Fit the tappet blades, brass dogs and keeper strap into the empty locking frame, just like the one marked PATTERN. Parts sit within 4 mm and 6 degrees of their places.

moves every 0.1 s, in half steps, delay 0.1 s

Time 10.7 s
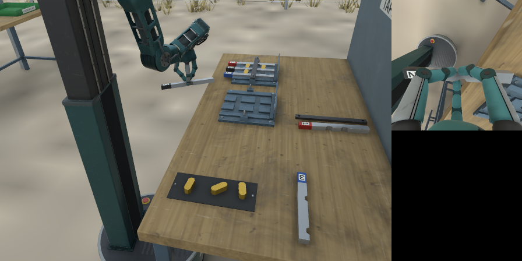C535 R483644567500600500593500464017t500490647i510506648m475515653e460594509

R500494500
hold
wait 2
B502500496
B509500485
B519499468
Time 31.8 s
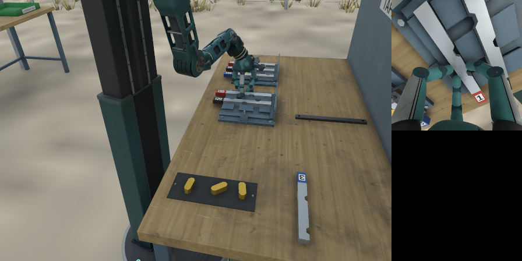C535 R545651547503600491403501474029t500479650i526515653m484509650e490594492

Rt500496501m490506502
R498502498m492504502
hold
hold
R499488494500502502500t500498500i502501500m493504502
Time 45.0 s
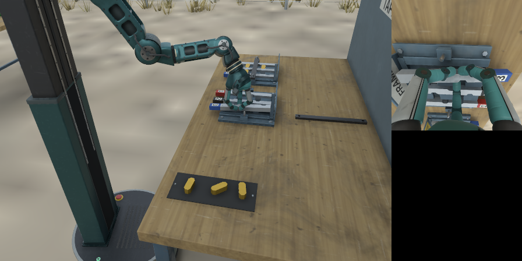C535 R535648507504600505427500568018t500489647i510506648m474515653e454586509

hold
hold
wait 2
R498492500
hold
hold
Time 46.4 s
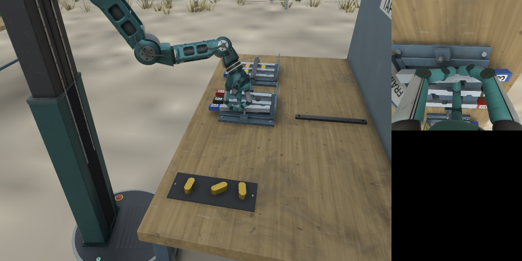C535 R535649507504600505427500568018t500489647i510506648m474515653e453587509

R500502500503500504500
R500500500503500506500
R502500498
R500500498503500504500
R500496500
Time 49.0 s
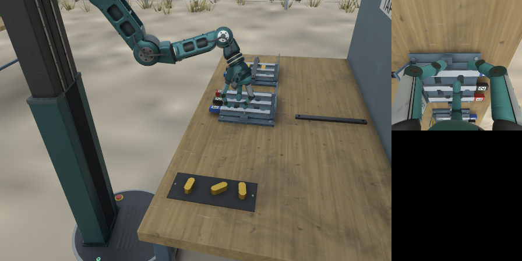C535 R532637496501600505430497571049t500467653i528516652m472516652e454586505

R468498371498512500500t500501500
R466500369496512501500
R464500370496514501500
R464500370496514501500
R466498369496512501500
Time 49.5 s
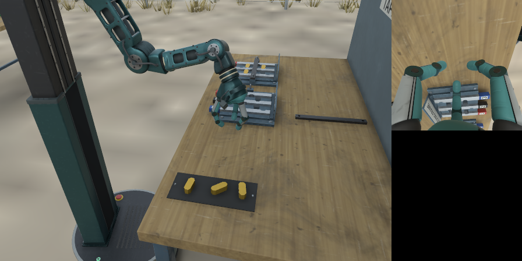C535 R523637461501600503439498579048t500468653i528516652m472516652e449588494

R466498369496512501500
R466500371496514501500
R464508372496514501500
R467518377496512501500
R472536397498510500500
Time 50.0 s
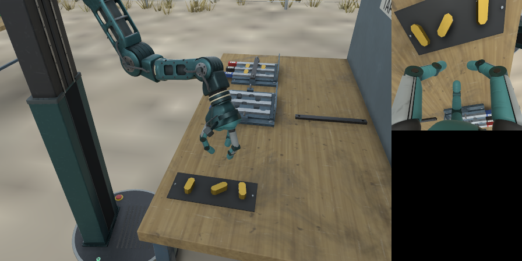C535 R513638425500600501449499586048t500468653i528516652m472516652e450585479

R479548422498508500500
R487542453
R495526478496502499500
R499512494
hold
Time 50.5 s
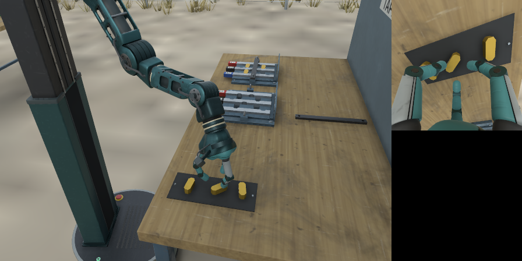C535 R509647409500600500454500589048t500468653i528516652m472516652e452579469

R500500502500500500500
hold
R502500500
hold
hold
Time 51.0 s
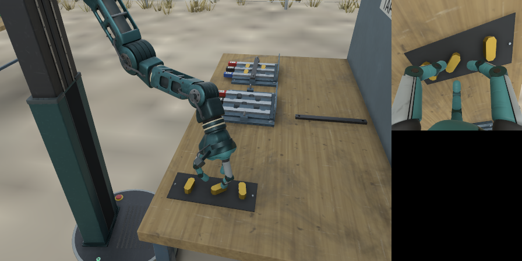C535 R509648409500600500454500589048t500468653i528516652m472516652e452579469

hold
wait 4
R499508496
R497516494500502500500
R497522496
R498524498t500502500i498499500m502499500
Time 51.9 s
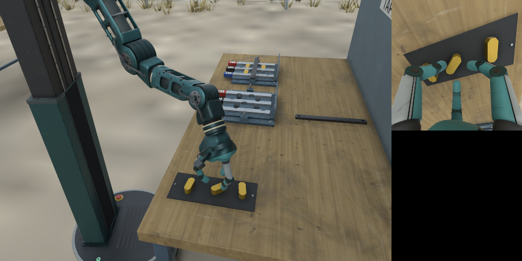C535 R509649409500600500454500589048t500468653i528516652m472516652e453578468

R500520500t500503499i497498499m503498499
R500512500t500508497i491495497m509495497
Rt500502500i499500500m501499500
R500502502t500504499i495497499m505497499
Rt500496502i501501502m499501502
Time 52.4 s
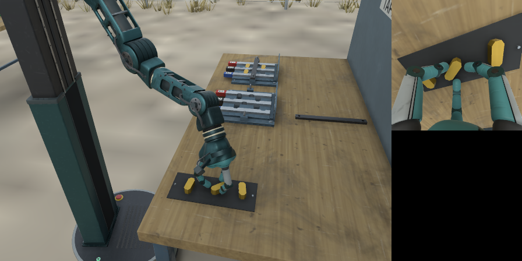C535 R508654408500600500455500589036t500473651i523513651m477513651e454577467

Rt500497501i499499501m502499501
Ri498499501m502499501
Rm504498500
Ri497498500m504498500
Ri496498500m504498500
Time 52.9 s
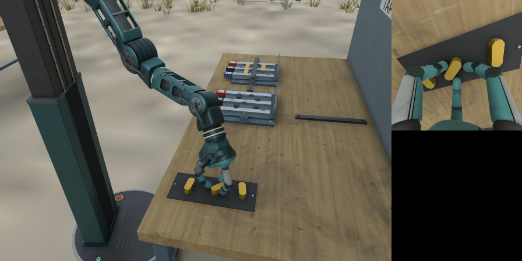C535 R509654409500600500455500589035t500470653i521512652m480512652e454577467

Rm504498500
Ri496498500m504498500
Ri496498500m504498500
Ri496498500m504498500
Ri496498500m504498500
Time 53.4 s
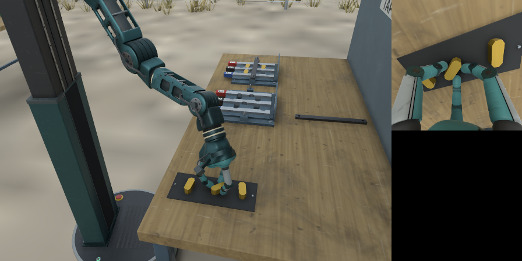C535 R509654409500600500455500589027t500470653i516509652m485508652e454577467

Ri496498500m504498500
Ri496498500m504497500
Ri496498500m505497500
Ri496498500m505497500
Ri496497500m505497500
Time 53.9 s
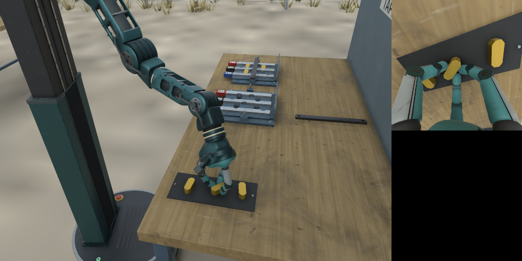C535 R509654409500600500455500589019t500470652i510506653m491505653e454577467

Ri495497500m501500499
Ri495497500
Rt500505498i495497496m507496496
Rt500513496i487492490m516491491
Rt500519492i479488483m524486483
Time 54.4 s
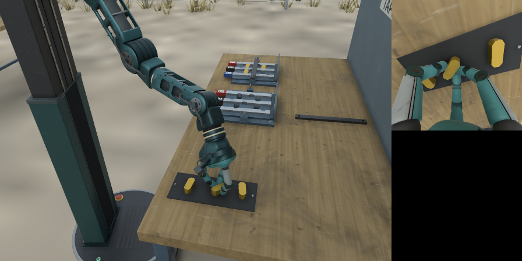C535 R509654409500600500455500589013t500470652i506504652m493504652e454577467

Rt500520492i478487483m524486482
R498498500i478487483
R500494500
R500488500
R500478500
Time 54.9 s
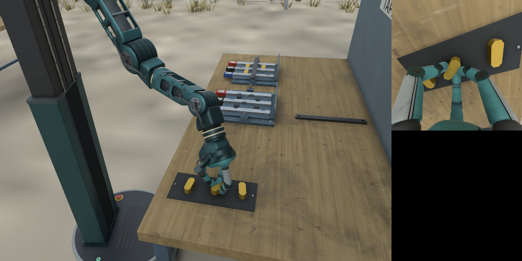C535 R508653409500600500455500589010t500472652i506503652m495503652e454577467

R500472500
R500476500
R498484500
R498492500
hold
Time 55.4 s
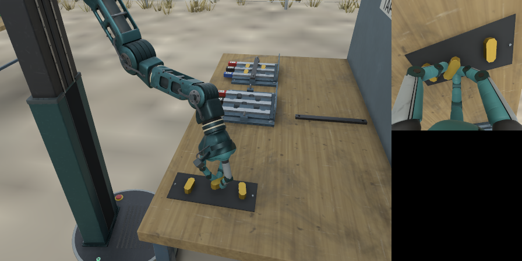C535 R508648408500600500455500589010t500472652i506503652m495503652e452579468

hold
R503484506500498500500
R504468516500496500500
R507462537502492500500
R513464563504486499500
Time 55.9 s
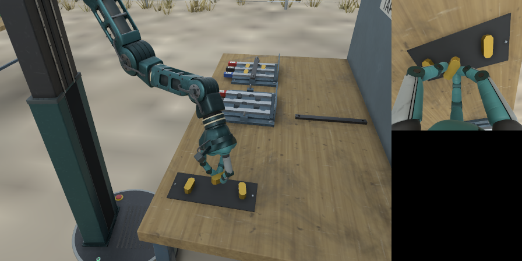C535 R509643411500600500453500588010t500472652i506503652m495503652e452580470

R518478588504480499500
R523492608504476499500
R524500618504474499500
R525500622506474499500
R525500622506474497500
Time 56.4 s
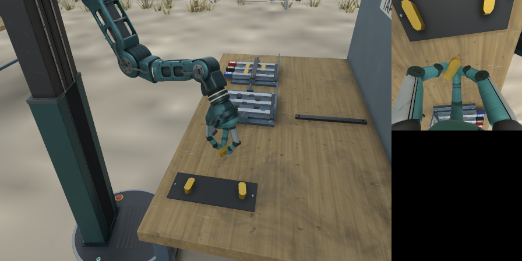C535 R515640438500600503435498576010t500472652i506503652m495503652e447587483

R525498620506474497500
R525498620506472497500
R525500620506472497500
R525500620504474497500
R525498622506474497500
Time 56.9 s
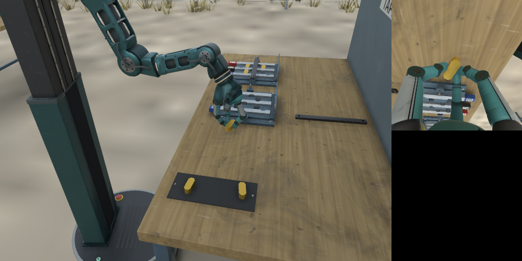C535 R521640472501600507418497557010t500472652i506503652m495503652e443591495

R525498622506474497500
R525500620505474495500
R524500618505474495500
R524500612505474495500
R521508596503478495500
